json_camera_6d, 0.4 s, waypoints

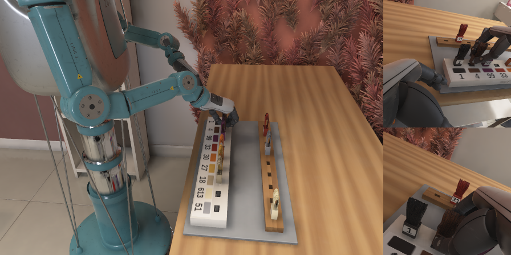R 105 -20 1059, 15 59 80, 98 1 -19, 9, tips 15 35 124, 21 58 125, 4 60 124. L -26 -120 1170, -21 92 -32, -97 -24 -5, 96, tips 15 12 123, 21 -106 124, 4 -106 125. Base. Camera 620, -3 -84 -53
{"right": {"position": [0.105, -0.020, 1.059], "rotation": [0.120, -0.809, 0.576, 0.982, 0.012, -0.189], "gripper": 0.009, "thumb": [0.015, 0.035, 0.124], "index": [0.021, 0.058, 0.125], "middle": [0.004, 0.060, 0.124]}, "left": {"position": [-0.026, -0.120, 1.170], "rotation": [0.128, -0.296, -0.946, -0.968, -0.244, -0.055], "gripper": 0.096, "thumb": [0.015, 0.012, 0.123], "index": [0.021, -0.106, 0.124], "middle": [0.004, -0.106, 0.125]}, "base": [0.000, 0.000, 0.000]}

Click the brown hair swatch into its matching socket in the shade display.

{"right": {"position": [0.105, -0.003, 1.070], "rotation": [0.120, -0.809, 0.576, 0.982, 0.012, -0.189], "gripper": 0.000, "thumb": [0.018, 0.056, 0.116], "index": [0.020, 0.044, 0.119], "middle": [0.004, 0.054, 0.122]}, "left": {"position": [-0.026, -0.120, 1.170], "rotation": [0.128, -0.296, -0.946, -0.968, -0.244, -0.055], "gripper": 0.096, "thumb": [0.015, 0.012, 0.123], "index": [0.021, -0.106, 0.124], "middle": [0.004, -0.106, 0.125]}, "base": [0.000, 0.000, 0.000]}
